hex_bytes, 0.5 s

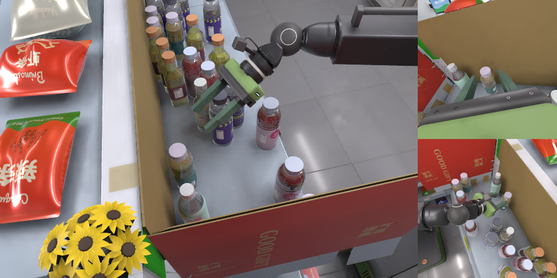R -61 563 459, -77 50 -40, -47 0 88, 58. Camera 809, -7 82 57, 100 9 0

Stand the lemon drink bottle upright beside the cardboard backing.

680CF86048FC7A977578B
